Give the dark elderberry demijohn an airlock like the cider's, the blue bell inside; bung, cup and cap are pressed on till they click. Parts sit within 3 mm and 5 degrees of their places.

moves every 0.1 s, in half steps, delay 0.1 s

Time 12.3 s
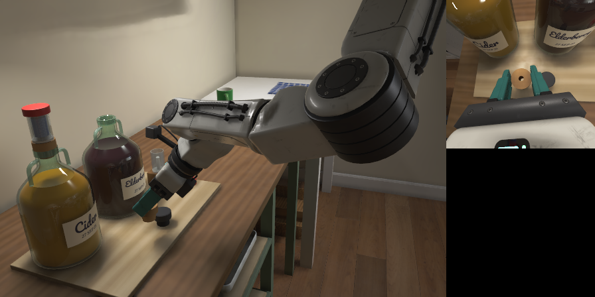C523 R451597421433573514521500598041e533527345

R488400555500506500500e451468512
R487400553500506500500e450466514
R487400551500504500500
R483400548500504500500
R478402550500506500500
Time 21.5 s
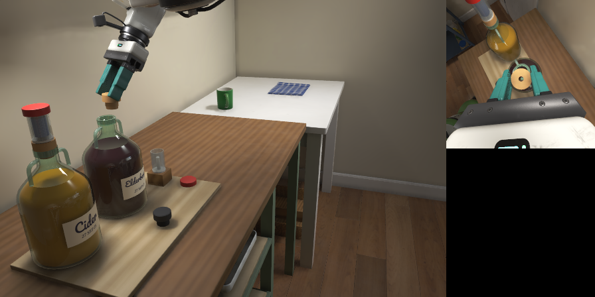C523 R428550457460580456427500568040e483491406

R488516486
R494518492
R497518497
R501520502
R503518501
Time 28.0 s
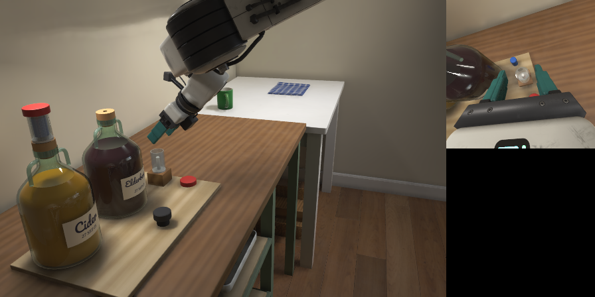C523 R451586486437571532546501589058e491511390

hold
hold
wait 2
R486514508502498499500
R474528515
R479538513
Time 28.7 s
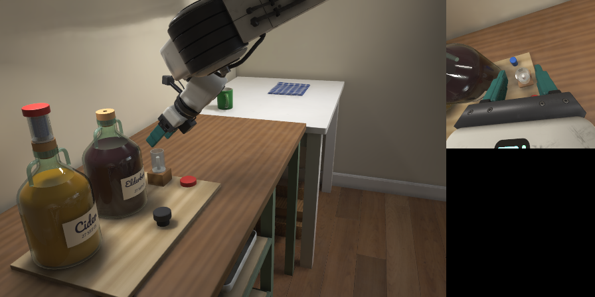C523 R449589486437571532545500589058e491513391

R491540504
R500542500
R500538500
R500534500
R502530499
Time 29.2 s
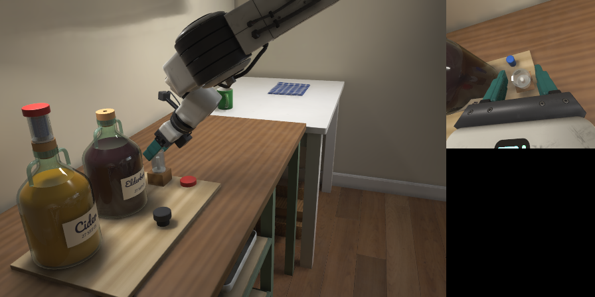C523 R446599488437571532545500589058e493518396

R502516499
hold
R500500500
R500500500500500500464
hold
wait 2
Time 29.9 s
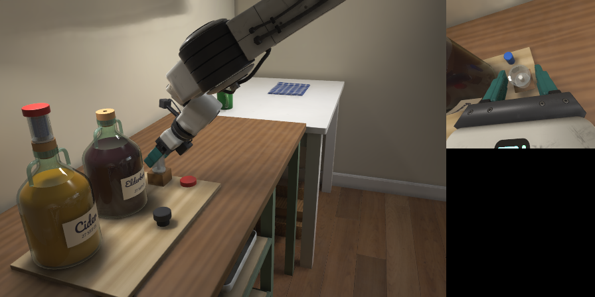C523 R446604488437571532545500589058e494520397

hold
hold
hold
hold
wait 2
R500486500
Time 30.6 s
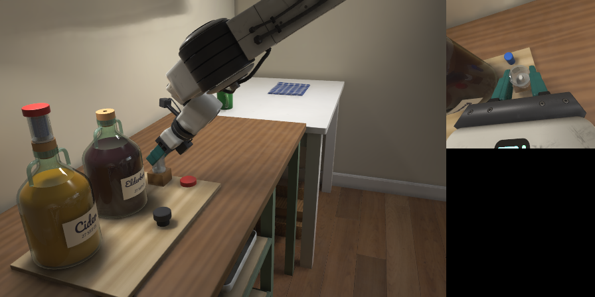C523 R446603488437571532545500589037e494520397

R500466500
R500452500
R500448496
R502434480
R504420462500498500500
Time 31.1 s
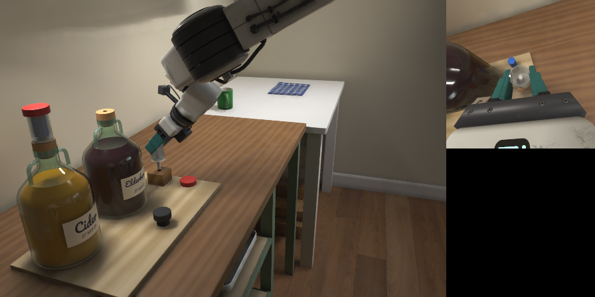C523 R446591486437571532545500589037e491513392

R508410451500494500500
R508406447500492500500
R509402449500490500500
R506400452500490500500
R501398454500490500500
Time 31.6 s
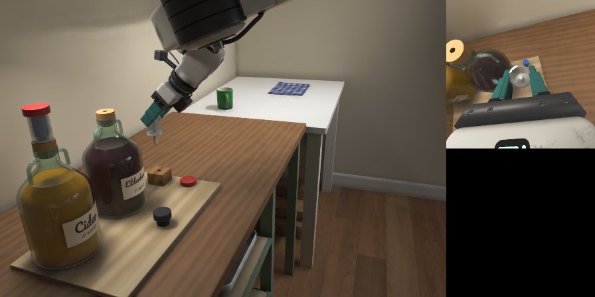C523 R449568474435571528539499592037e491501380

R493400451500488500500
R480410441499488498500
R465422432499490498500
R452436437500492500500e521458450
R447448451e521484461
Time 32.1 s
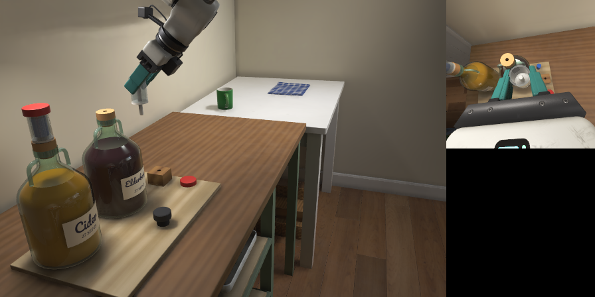C523 R443544458433571522531499595037e493484367

R452460472e514508477
R466472490e505512496
R483486501e499502503
hold
hold
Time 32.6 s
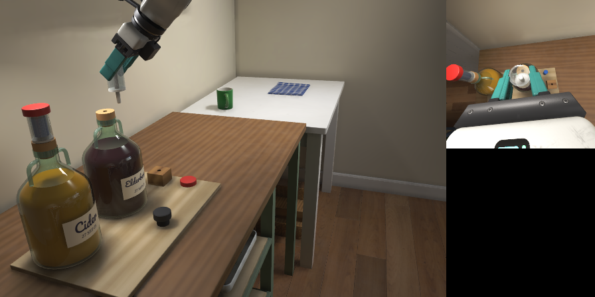C523 R434536453433571521529499596037e496483362

hold
R481500506
R462502512498498501500
R457506516
R462510513
R477516507
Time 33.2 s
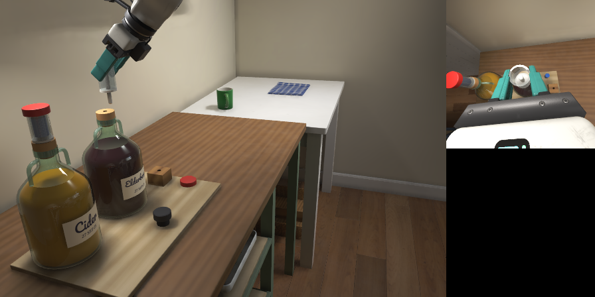C523 R428537456432571520529500596037e493483366

R493520503
R500520500
R500518500
R500520500
R500526500
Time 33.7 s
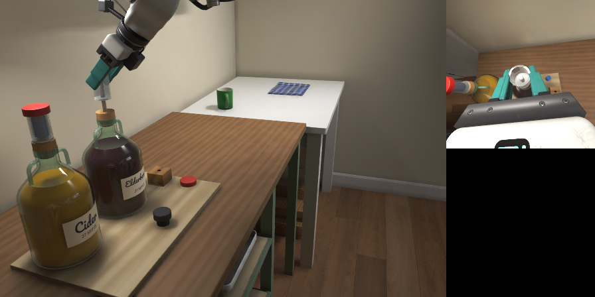C523 R425542456432571520529500596037e493487368

R500530500
R502530499
R502530499
R500526500
R502524499
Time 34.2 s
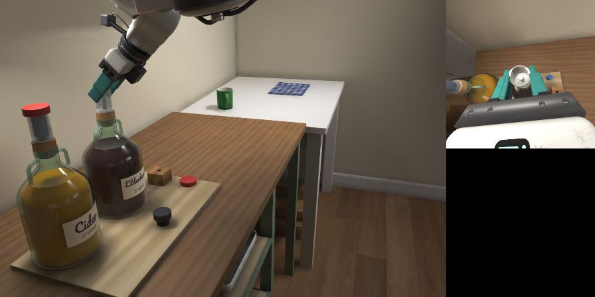C523 R425549457432570520529500596037e493491368

R500524500
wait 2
R500510500
R500498500
R500496500
R500496500500500500500
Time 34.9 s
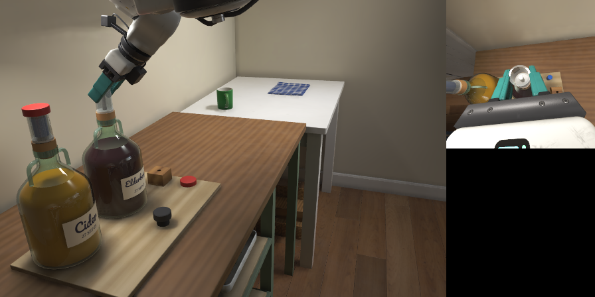C523 R425549456432571520529500596037e493491368

hold
hold
R500496500500500500516
hold
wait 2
R502500499
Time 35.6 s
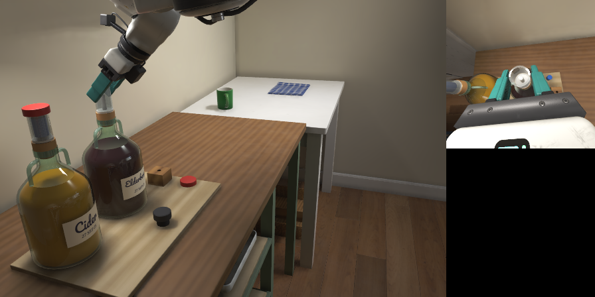C523 R425549457432571520529500596048e493491368

hold
R511492495
R528478490
R548470491500498500488
R565472495500496500500
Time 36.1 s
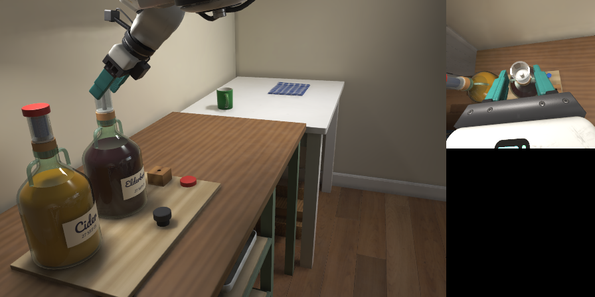C523 R429546455432571520529500596053e494489366

R567488509500494500500
R558510530500494500500
R539534553499492498500
R521552567499490498500
R507564575500488500500
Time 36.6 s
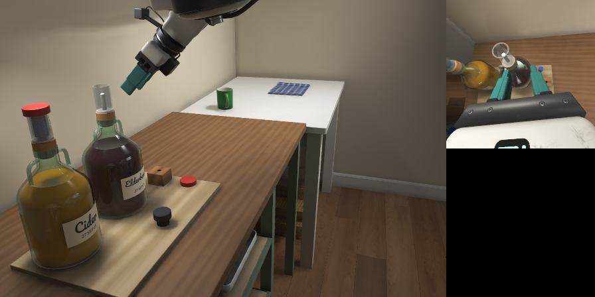C523 R443548463431571516523500597041e493491370

R496570575500488500500
R492574570500488500500
R490578565500488500500
R488584555498488501500
R483590544501490502500
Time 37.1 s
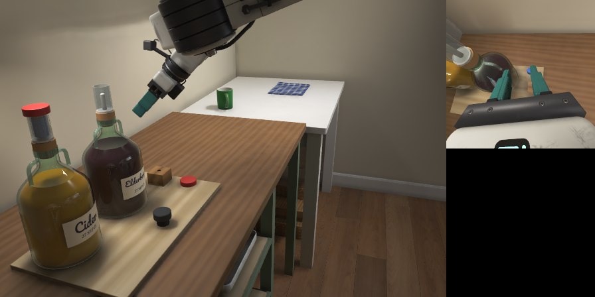C523 R441568482430571508511500599041e488505394

R478596531501490502500
R474598520500492500500
R470592512500494500500
R467582505
R472566501
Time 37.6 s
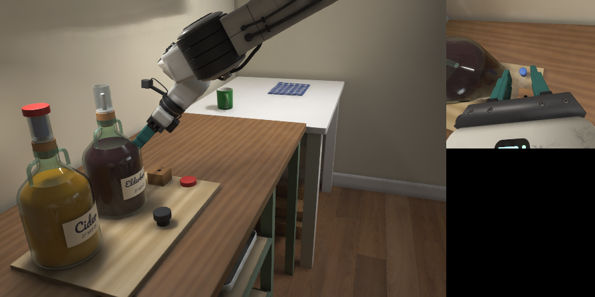C523 R434596488430571502503501600041e493520413

R478546498
R485526500
R494510500
R500500500500498500500
R500498500
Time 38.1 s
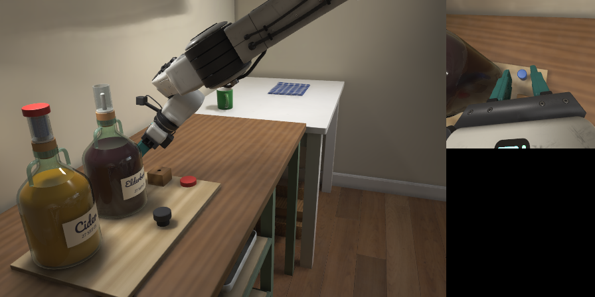C523 R430602488429571502503500600041e495523416

hold
hold
R487508499
R476520499
R478528500502502499500
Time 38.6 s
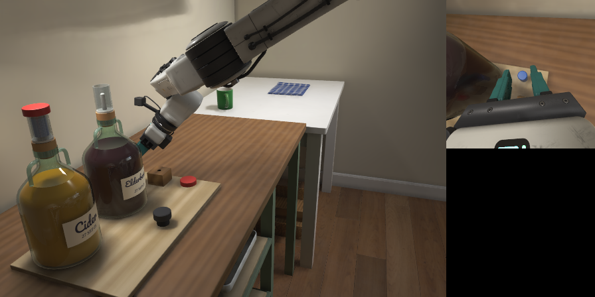C523 R428604488429571502503500600041e495523417

R486532502
R494528500
R498522501
hold
R502504499
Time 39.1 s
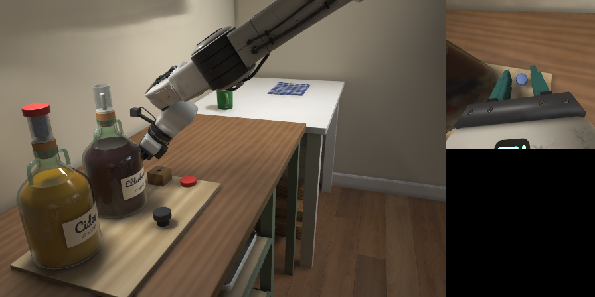C523 R426611488430571503503500600041e497525422

R502500499
R502500499500500500469
hold
hold
hold
hold
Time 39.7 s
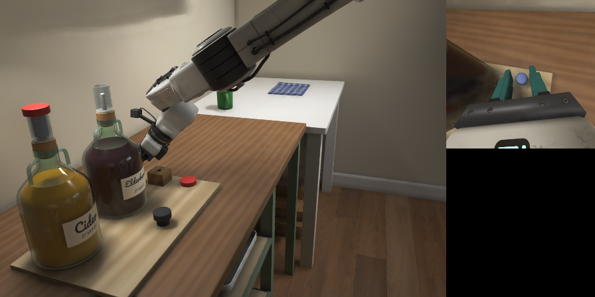C523 R426611488430571503503500600032e497525422

hold
hold
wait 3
R505476502
R510448504
R518420501
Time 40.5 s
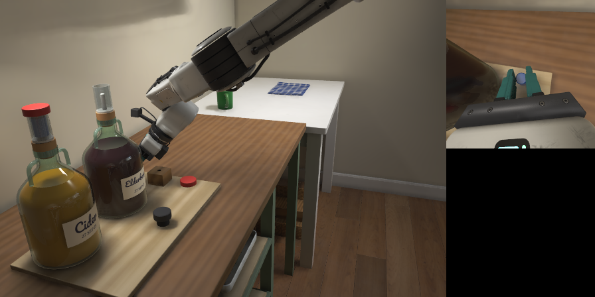C523 R426609488430571503504500600024e496525421

R524404495498502501500e472458449
R525396487500504500500e472450442
R522394480500506500500
R520394474500508500500
R518394471500508500500
